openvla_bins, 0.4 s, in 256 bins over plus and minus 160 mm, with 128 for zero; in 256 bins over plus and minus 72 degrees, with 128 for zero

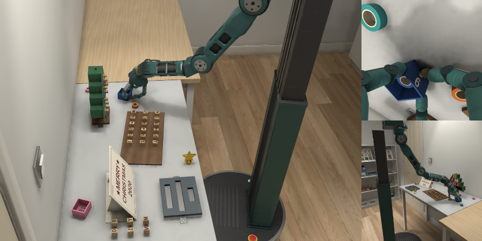R -239 -129 1995, -36 65 67, 19 76 -63, 42, tips 0 -34 152, 16 9 148, -31 18 152. Base. Camera 1228, 4 -76 -64

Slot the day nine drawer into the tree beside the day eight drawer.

129 113 109 128 126 127 48 128 128 128 128 128 128 128 128 128 128 128 128
